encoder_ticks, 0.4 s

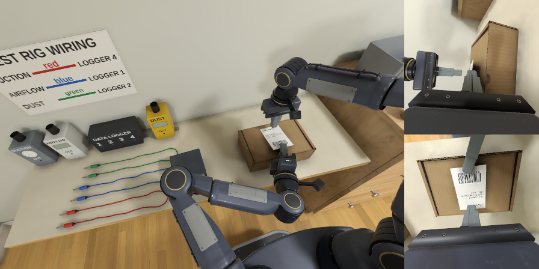R joints -20 32 -4 79 -18 76 29, 510 -128 124, 0 0 -100, 11 99 0, 0. L joints 9 81 70 132 14 -88 9, 419 -116 99, 83 -52 -19, -21 2 -98, 0. Torso joints 380. Base. Camera 160 212 692, 58 -11 -81, -31 -94 -10
1820,2409,2008,2944,1846,2914,2373,0,2146,2969,2840,3552,2212,1044,2149,0,380,0,0,2048

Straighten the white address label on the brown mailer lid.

1818,2410,2008,2943,1846,2915,2375,0,2148,2968,2839,3553,2211,1044,2149,0,380,0,0,2048
